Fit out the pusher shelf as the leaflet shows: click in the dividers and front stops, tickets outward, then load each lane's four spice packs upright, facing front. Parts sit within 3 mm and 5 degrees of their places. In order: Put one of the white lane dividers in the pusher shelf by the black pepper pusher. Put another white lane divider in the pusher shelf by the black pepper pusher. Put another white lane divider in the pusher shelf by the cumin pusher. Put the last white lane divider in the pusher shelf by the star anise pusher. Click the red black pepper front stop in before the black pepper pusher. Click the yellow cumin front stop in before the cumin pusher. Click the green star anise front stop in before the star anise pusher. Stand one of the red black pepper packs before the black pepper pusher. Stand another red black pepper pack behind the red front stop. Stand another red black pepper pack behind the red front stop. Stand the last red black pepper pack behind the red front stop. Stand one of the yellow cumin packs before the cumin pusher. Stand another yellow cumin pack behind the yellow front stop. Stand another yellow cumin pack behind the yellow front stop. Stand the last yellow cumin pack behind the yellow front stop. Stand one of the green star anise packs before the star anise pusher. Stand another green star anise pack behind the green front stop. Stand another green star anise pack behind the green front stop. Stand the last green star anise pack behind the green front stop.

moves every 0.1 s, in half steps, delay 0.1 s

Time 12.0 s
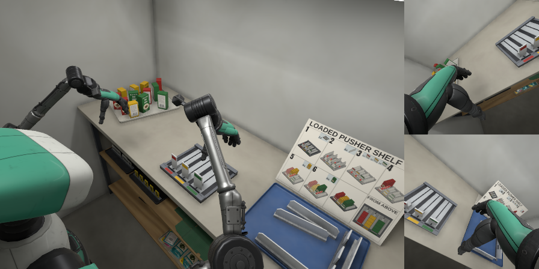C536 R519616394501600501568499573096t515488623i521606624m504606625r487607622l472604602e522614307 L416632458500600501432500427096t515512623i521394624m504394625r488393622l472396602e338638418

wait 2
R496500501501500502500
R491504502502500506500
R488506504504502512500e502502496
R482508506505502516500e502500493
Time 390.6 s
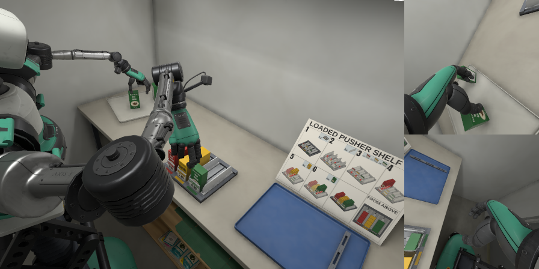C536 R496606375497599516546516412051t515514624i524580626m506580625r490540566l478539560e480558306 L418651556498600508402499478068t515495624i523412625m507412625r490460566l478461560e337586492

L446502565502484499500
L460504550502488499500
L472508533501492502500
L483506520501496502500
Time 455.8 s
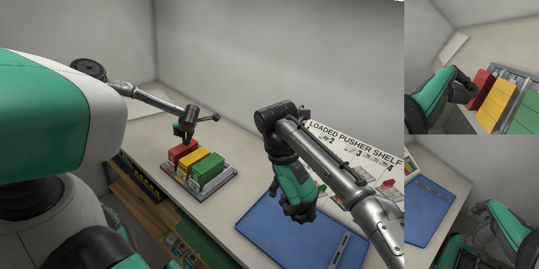C536 R555606336493599515568516428051t515514624i524580626m506580625r490540566l478539560e558558265 L492651446500600500527500404000t515460624i524453625m506451624r490458560l478460555e419573414

L485502506t500497499
L493502500
L497500500
hold
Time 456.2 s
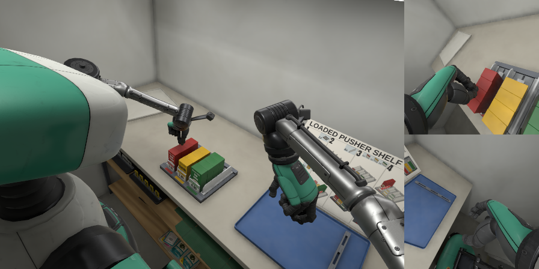C536 R555606336493599515568516428051t515514624i524580626m506580625r490540566l478539560e558558265 L487652447500600500527500404000t514460624i524453625m506451624r490458560l478460555e415573414

hold
hold
L505508496
L509516496
L508518497
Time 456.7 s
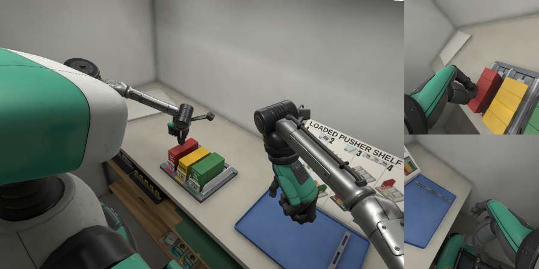C536 R555606336493599515568516428051t515514624i524580626m506580625r490540566l478539560e558558265 L488652447500600500527500404000t514460624i524453625m506451624r490458560l478460555e415574414

L502516499
L500514500
L498512501
L497506502
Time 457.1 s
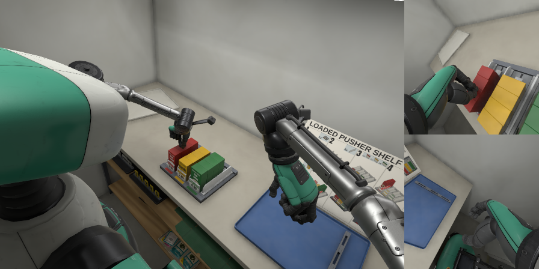C536 R555606336493599515568516428051t515514624i524580626m506580625r490540566l478539560e558558265 L489656447500600500527500404000t514460624i524453625m506451624r490458560l478460555e417576414

L494502505
L495500504
hold
Re500502500 L500492500e499490498
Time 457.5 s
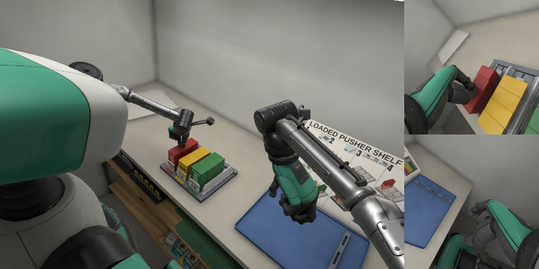C536 R555606336493599515568516428051t515514624i524580626m506580625r490540566l478539560e558558265 L488657447500600500527500404000t514460624i524453625m506451624r490458560l478460555e416576414

L500484500e499484498
L500474500
L500470500
L500470500
